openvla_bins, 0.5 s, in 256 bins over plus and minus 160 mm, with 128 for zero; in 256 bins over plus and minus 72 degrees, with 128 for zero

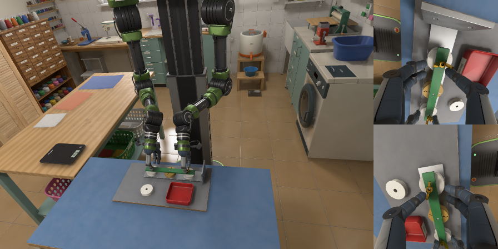R -163 199 1103, 7 88 47, 29 -47 84, 36, tips 0 -27 146, 12 26 147, -12 26 147. L -4 203 1067, 9 88 47, -12 48 -87, 36, tips 0 27 145, 12 -26 146, -12 -26 146. Base. Camera 1710, -11 -81 -58

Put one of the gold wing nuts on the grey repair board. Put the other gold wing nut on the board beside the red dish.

131 124 130 136 130 126 73 128 128 128 128 128 128 128 128 128 131 126 128 136 128 127 73 128 128 128 128 128 128 128 128 128 128 128 128
